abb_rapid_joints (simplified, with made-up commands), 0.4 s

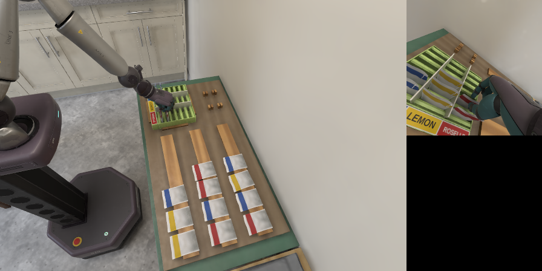R joints -40 46 -26 111 -4 -6 34, 544 129 97, -2 -1 -100, 100 -8 -2, 1, tips 15 39 123, 17 65 125, 6 45 62, -10 42 56, -21 42 51. Torso joints 709. Base. Camera 519 -515 808, 18 54 -82, 96 -26 3
MoveAbsJ [-39.6,46.2,-25.7,111.1,-3.5,-6.3,34.5], v10, fine, tool0;
g_MoveTo 1.0;
Set_thumb [15.2,39.4,123.5];
Set_index [17.3,65.3,124.6];
Set_middle [6.2,45.5,62.3];
Set_ring [-9.9,42.2,56.1];
Set_little [-21.3,42.0,51.0];
Set_torso [709.2];
Set_base [0.0,0.0,0.0];

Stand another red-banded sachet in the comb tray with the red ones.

MoveAbsJ [-37.2,37.1,-25.4,112.4,-6.2,0.0,31.6], v150, fine, tool0;
g_MoveTo 3.1;
Set_thumb [15.7,40.0,123.3];
Set_index [20.0,71.1,125.3];
Set_middle [6.2,45.5,62.2];
Set_ring [-10.4,41.7,56.6];
Set_little [-21.4,42.0,51.2];
Set_base [-0.2,-0.1,0.0];
